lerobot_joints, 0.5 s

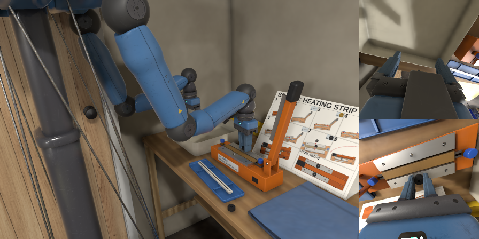R joints -5 15 88 0 -103 15, 527 -174 871, 0 0 -100, 17 99 0, 24. L joints -12 10 103 0 -113 12, 478 134 913, 0 0 -100, 0 -100 0, 94. Torso joints 733. Base. Camera -167 -843 1347, 48 81 -34, 84 -53 -8
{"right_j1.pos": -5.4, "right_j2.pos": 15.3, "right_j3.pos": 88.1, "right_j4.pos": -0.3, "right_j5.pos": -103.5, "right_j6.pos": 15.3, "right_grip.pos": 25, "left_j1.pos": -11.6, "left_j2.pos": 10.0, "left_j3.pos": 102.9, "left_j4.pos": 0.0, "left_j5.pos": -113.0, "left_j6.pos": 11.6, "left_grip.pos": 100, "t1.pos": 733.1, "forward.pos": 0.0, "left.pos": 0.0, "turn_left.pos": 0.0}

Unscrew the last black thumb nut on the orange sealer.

{"right_j1.pos": -5.4, "right_j2.pos": 15.0, "right_j3.pos": 88.5, "right_j4.pos": -0.2, "right_j5.pos": -103.2, "right_j6.pos": -43.3, "right_grip.pos": 16, "left_j1.pos": -11.7, "left_j2.pos": 10.0, "left_j3.pos": 103.0, "left_j4.pos": 0.0, "left_j5.pos": -113.0, "left_j6.pos": 11.7, "left_grip.pos": 100, "t1.pos": 733.1, "forward.pos": 0.2, "left.pos": 0.0, "turn_left.pos": 0.0}
